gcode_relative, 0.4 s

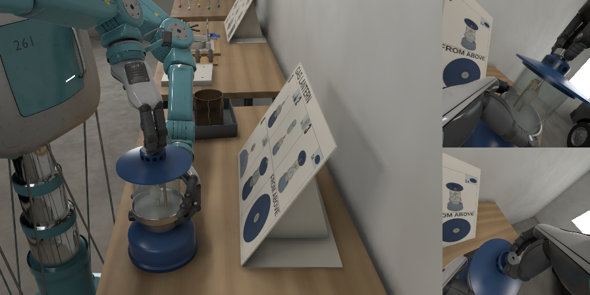R 465 -119 248, 0 0 -100, 72 -69 0, 29, tips 15 25 125, 24 68 125, 7 69 125. L 464 -117 106, -16 -95 -26, -99 17 1, 95, tips 15 11 123, 22 -104 124, 4 -95 126. Base. Camera 858 -667 608, -37 79 -49, 91 42 -2

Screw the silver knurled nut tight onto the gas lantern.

T1 G91 G1 X0.0 Y0.1 Z-0.6 A0.1 B-0.1 C44.8 S38.1
T1 M100 (thumb) 1.0 -1.4 0.1
T1 M100 (index) 0.0 2.5 0.3
T1 M100 (middle) 0.0 1.5 0.0
T2 G91 G1 X0.0 Y0.0 Z0.0 A0.0 B0.0 C0.0 S79.9
